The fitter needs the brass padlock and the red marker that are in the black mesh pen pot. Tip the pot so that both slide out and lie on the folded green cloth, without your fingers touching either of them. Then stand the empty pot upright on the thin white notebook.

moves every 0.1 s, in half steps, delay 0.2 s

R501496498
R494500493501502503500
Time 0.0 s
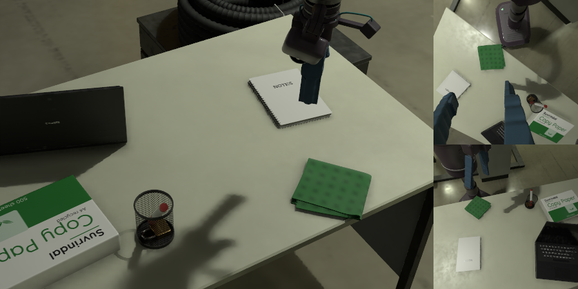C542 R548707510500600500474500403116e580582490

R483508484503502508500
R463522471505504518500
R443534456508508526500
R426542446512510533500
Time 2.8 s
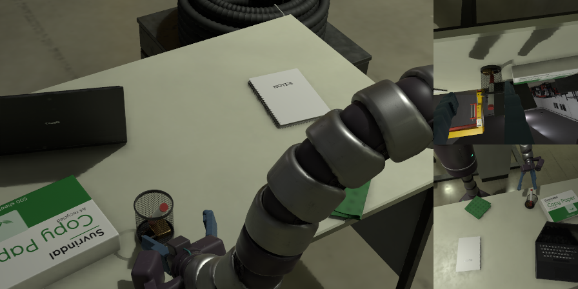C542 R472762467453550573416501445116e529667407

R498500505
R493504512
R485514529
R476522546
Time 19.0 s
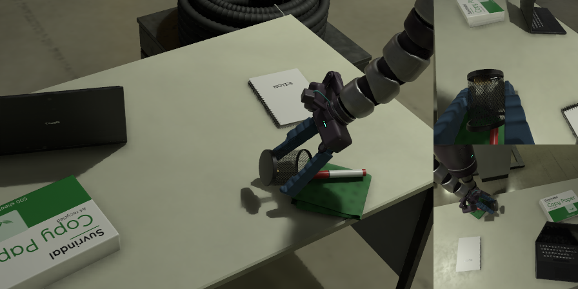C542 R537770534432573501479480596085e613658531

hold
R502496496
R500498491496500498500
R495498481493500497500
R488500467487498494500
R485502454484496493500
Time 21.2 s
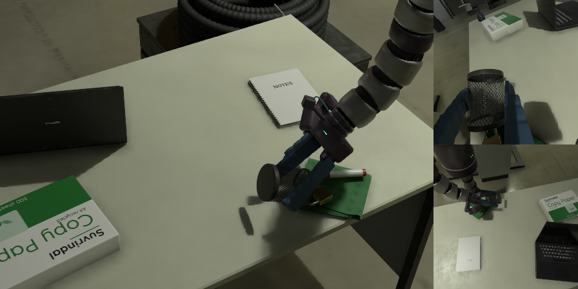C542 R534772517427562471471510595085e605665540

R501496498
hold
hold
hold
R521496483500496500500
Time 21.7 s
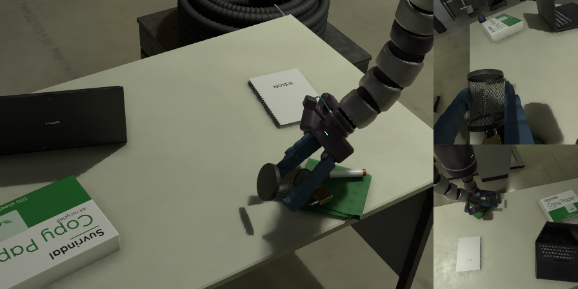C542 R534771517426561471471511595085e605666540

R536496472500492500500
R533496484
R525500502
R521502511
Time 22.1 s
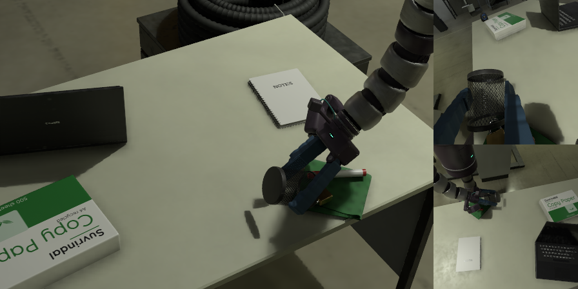C542 R538771514427561470469510595085e609666540

R519500511
R513492506
R507486505e501490507
R500486509500502500500e499488508
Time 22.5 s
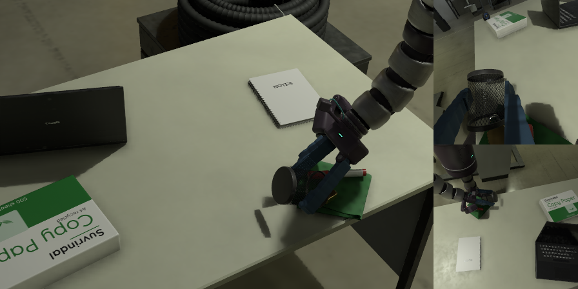C542 R543772516427561468468511594085e612667542

R500490515
R500492515500504500500
R500494515500504500500
R501494507500504500500
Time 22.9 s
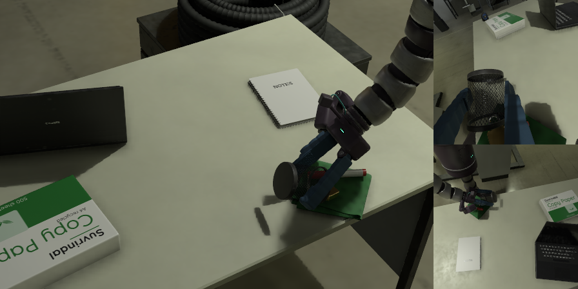C542 R543770519427561469469511595085e613664543

hold
hold
hold
R496504494500500496500
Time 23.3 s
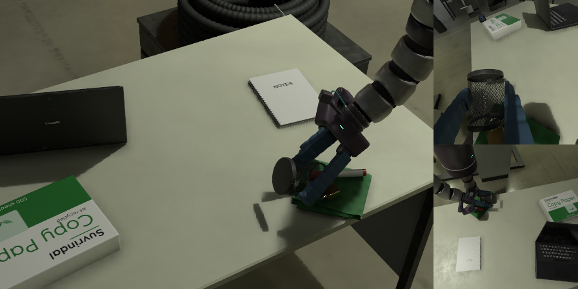C542 R543770521426561471472511595085e614664543

R494512489502500490500
R498514490502500490500
R504508495503500493500
R511504500
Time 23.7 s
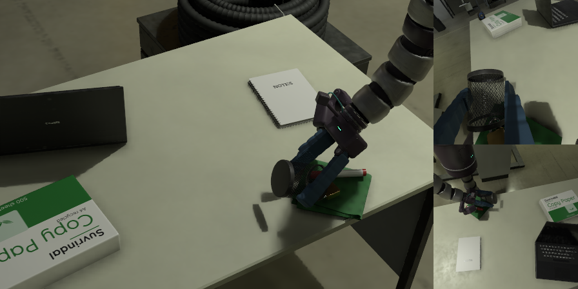C542 R542772519429564472472511595085e610664542

R517500501
R521500502
R520500504500500500500
R515496505
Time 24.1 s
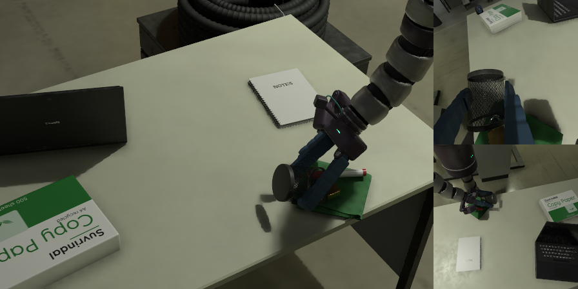C542 R544773519430566472472511595085e612663542

R509490504
R504488506
R498490510
R496492514
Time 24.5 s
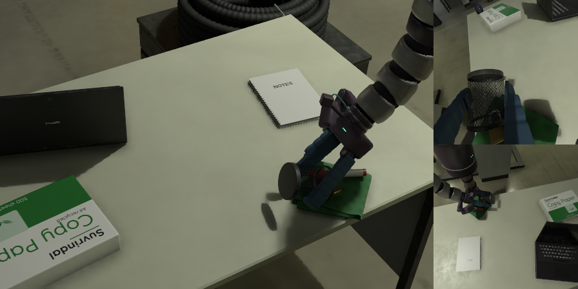C542 R547773521430566472472511595085e614663543

R496492514
R499494506
hold
hold
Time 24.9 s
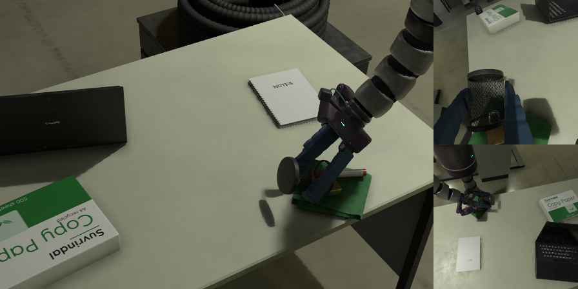C542 R546772524431566472472511595085e613662544

hold
R502492505499508497500
R506486516500516496500
R509486524500520496500
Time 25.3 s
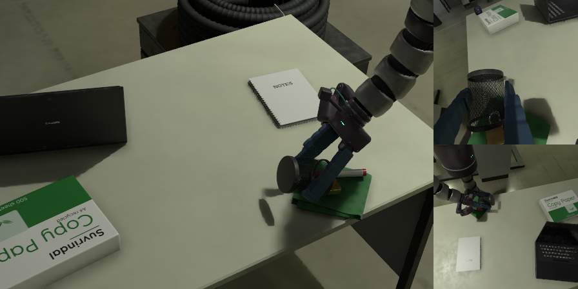C542 R546772524430566473473511596085e614661543

R511488529502520496500
R510488528501520498500
R509490524501518498500
R506494511500510500500
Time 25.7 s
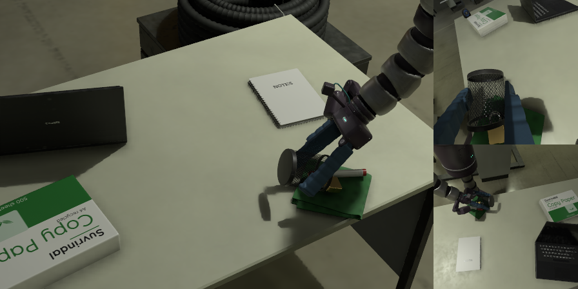C542 R548770530429568484488511599085e620658541

R502496501
hold
hold
R511490500499502502500
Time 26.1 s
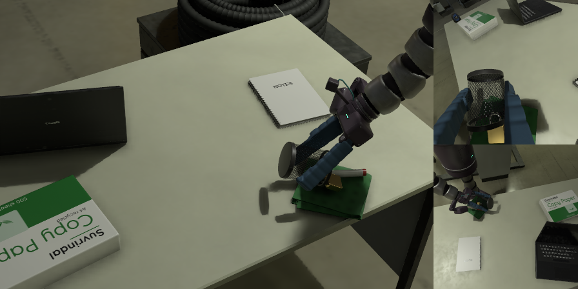C542 R549769532428568489495511599085e622658541

R521484502498506504500
R526476500499504506500
R525474498499500506500
R527474499499498508500
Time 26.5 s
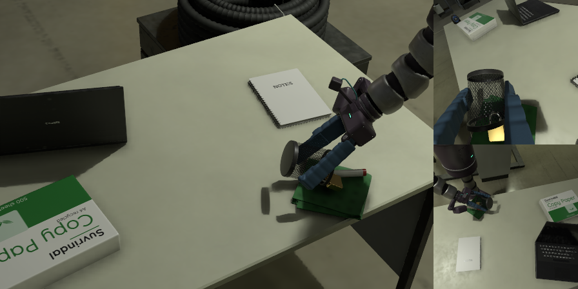C542 R551768533427567490497511599085e626658540

R530476500499498508500
R538480499499500508500
R542484499499500506500e548502506
R543492497e538502508
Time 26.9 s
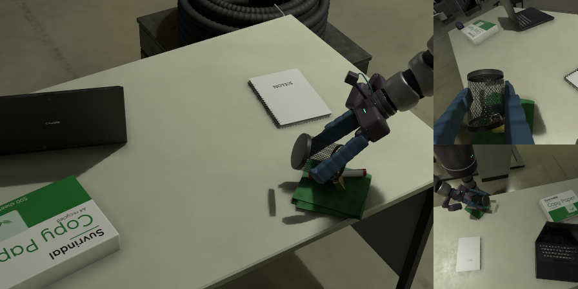C542 R556763533423563490497511599085e635657540

R541498496e533502505
R541498496e533498504
R536494498
R520494498
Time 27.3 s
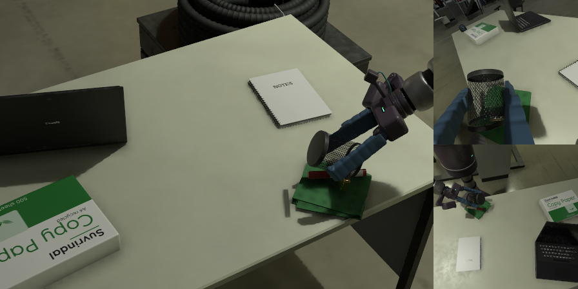C542 R565762533422561490496511599085e645657541

hold
hold
hold
R501490498505498498500
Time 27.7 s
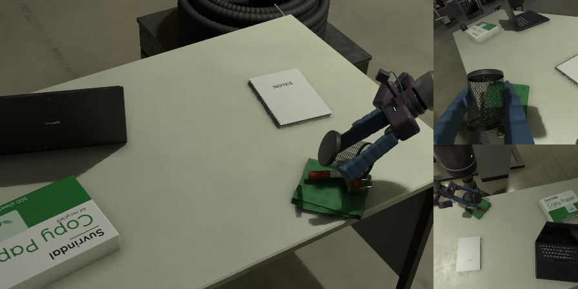C542 R570761533422561490496511599085e649657541

R501482498509494495500
R499472497515488491500
R497466503523484488500
R493464512525482487500
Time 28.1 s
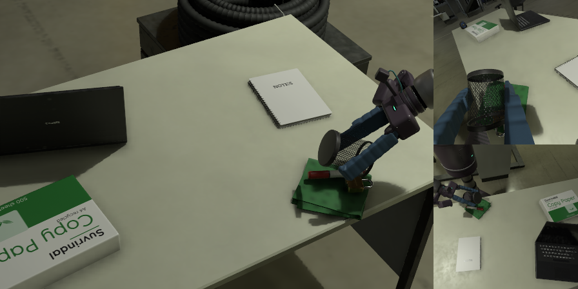C542 R570759533424564491494507600085e649652539

R493474521526482485500
R490482528527480483500
R488486532529480484500
R485486535528482486500
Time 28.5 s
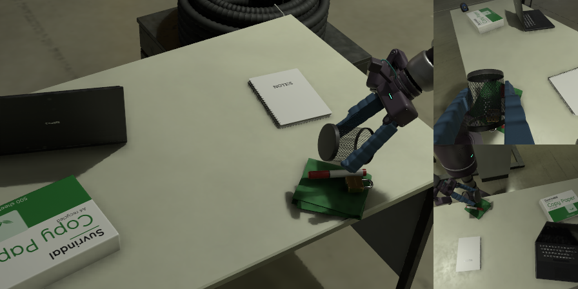C542 R569754536430572494482491598085e645642537

R486488537529484484500
R487488536529484484500
R488488536529482484500
R487486536528482486500
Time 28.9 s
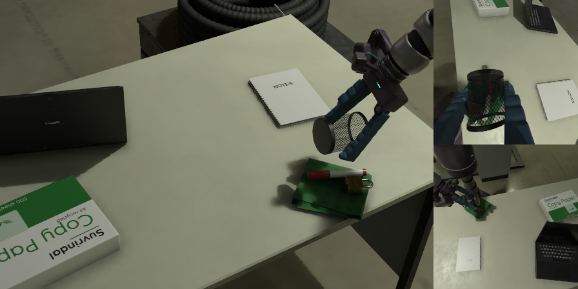C542 R565752545441581501464472589085e634633536

R486486537529482484500
R488486538531482485500
R488488538531484485500
R490490539531484485500
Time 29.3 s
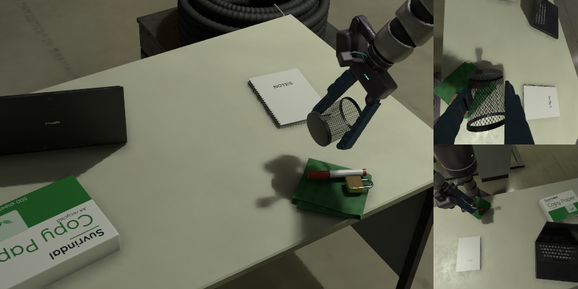C542 R563750552449586509449461577085e627629534

R488490538529482484500
R488496543529482484500
R488502543529482484500
R490508544531482485500
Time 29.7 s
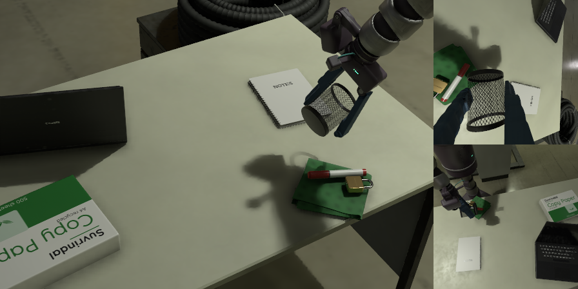C542 R559748562458588523433453557085e619628532

R489510541531484485500
R490512544531484485500
R489512545531482485500
R490512544531482485500e463530495
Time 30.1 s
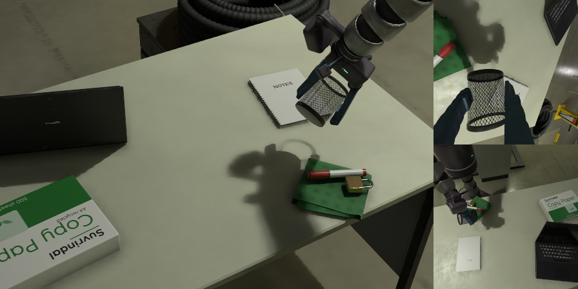C542 R556750571463587534422451539085e614632530

R492510544531484485500e457526499
R487508545529484484500e454526495
R487510545529482484500e452530499
R489510545531482485500e457536499
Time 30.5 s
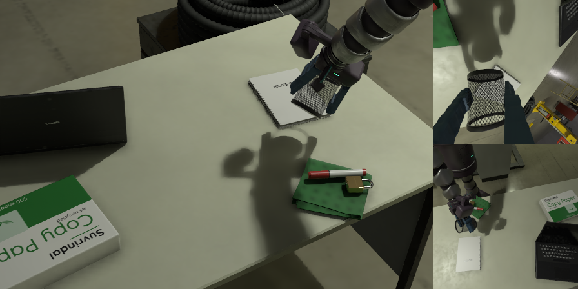C542 R553753582467581548412455515085e604639529

R489508545531482485500
R488510543529484484500
R490510544529484484500
R489508545531482485500
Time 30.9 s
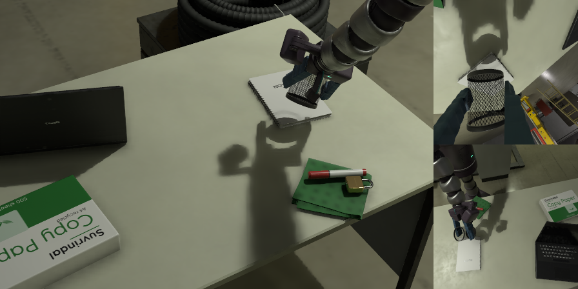C542 R550756592468574559407464495085e598645529

R490512544531482483500
R490516544531484485500
R491522542529484484500
R494530539529484484500
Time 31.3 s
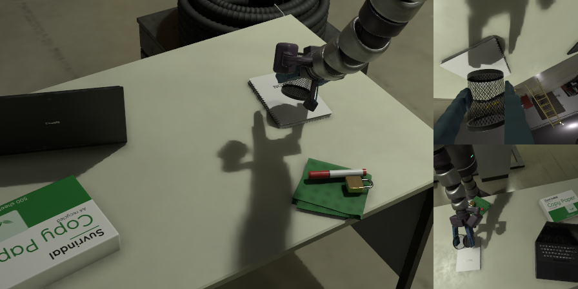C542 R547759602467564569406478475085e589654529

R497534531525486487500
R498530519519490491500
R501520513514492493500
hold
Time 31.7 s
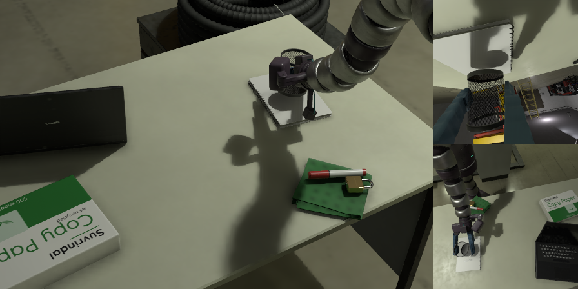C542 R544765611464554576408494461085e582668529

hold
R506500496
hold
hold
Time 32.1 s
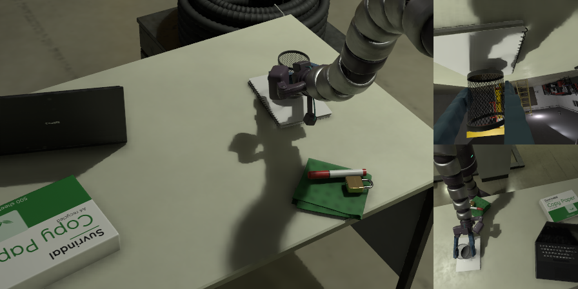C542 R543768613462550578410499457085e581674528

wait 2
R503496497
hold
R503496499
hold
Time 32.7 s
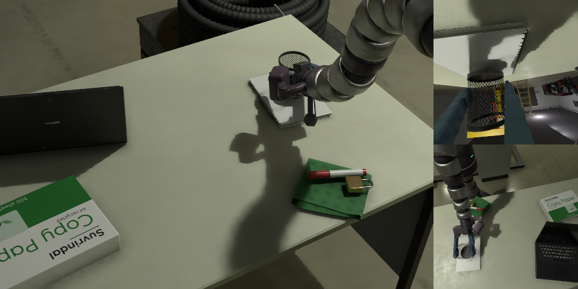C542 R544768612463550578410500457085e581674529

hold
R500502500
R499508502502500501500
R499512502
R499512502
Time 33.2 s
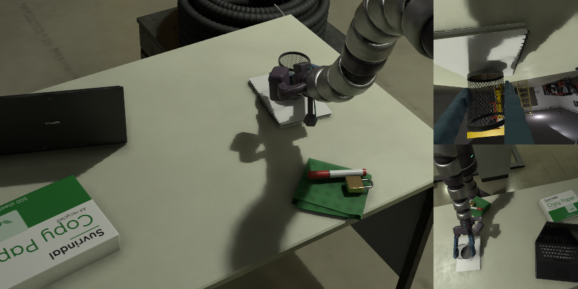C542 R544769613463550578410499457085e581675529

R500508500
R501504498
hold
hold
